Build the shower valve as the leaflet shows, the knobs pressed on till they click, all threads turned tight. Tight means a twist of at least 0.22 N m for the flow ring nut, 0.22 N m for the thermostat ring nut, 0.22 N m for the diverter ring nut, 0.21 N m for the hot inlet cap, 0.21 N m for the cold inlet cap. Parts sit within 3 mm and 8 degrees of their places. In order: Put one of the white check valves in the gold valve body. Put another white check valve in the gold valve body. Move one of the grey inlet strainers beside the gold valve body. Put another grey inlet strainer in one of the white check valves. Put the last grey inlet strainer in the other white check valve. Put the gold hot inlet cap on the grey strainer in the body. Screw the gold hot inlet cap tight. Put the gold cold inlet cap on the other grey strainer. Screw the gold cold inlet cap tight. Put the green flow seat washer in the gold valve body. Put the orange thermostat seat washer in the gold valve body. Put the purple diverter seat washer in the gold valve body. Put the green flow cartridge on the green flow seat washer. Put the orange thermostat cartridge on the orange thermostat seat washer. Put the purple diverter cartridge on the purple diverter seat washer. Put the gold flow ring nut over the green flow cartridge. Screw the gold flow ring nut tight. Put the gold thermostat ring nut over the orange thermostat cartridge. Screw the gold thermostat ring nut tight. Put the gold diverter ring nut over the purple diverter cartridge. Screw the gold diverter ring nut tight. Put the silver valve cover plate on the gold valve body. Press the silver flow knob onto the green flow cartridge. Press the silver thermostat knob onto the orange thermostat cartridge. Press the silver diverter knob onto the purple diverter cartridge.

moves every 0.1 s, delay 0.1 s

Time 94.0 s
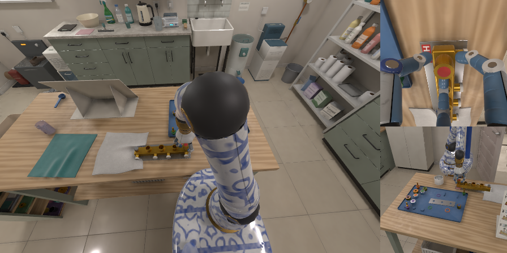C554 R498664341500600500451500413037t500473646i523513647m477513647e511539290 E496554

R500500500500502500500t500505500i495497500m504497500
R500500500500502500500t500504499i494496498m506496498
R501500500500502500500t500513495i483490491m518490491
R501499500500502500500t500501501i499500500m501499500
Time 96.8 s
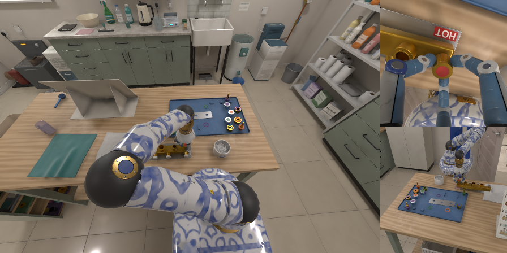C554 R499664341500600500595500469025t500478646i516510645m482510645e470567273 E496554

R501500501500557500500
R501500501500557500500t500512495i489492494m514491493e487522499
R501500501500557500500m513491493
R501500501500557500500t500510496i491492495m512492494e490520499
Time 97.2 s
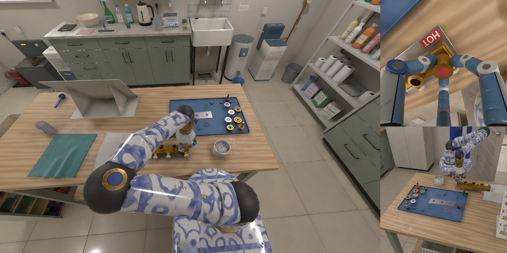C554 R498664341500600500537500407025t500479646i516511645m482511646e464577271 E496554

R501500502500553500500t500509496i492493495m511492494
R501500502500532500500t500508497i492493496m511492495
R501500502500511500500m510492495
R502500501
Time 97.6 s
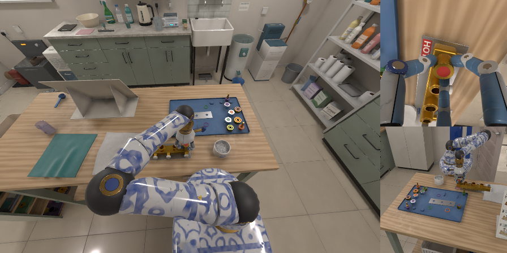C554 R498664341500600500475500403026t500479646i517512646m482512646e460584271 E496554

hold
Rt500505498i493494497m507493497
R501500501500498500500t500502499i498498499m503498499
Rt500499500i501500500m500501500
R502500501500498500500t500499500i501501500m499501500
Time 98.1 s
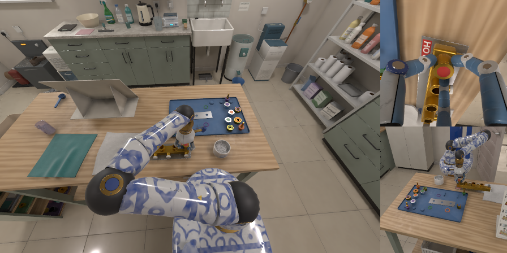C554 R498664341500600500476500403027t500479646i518512646m482512646e461584271 E496554

R501500501500493500500t500498500i502501500m499500500
R501499500500475499500t500497500i502501500m498500500e503494500
R501498500500456499500t500495500i504502500m497501499
R500498500500448500500i504501500m496501499e508483500
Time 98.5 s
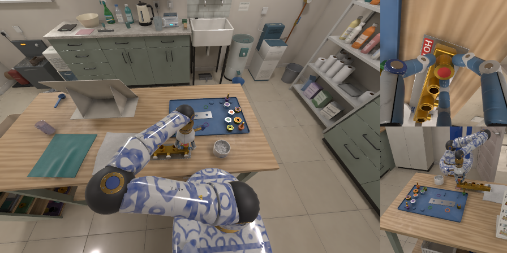C554 R499664341500600500503500400033t500476646i520513646m478513647e462580271 E496554

R500498500500447500500t500497500
R500498500500446500500i502500500m498500500
R500499499500446500500m499500501e512480501
R500500500500447500500i501500501m500500501
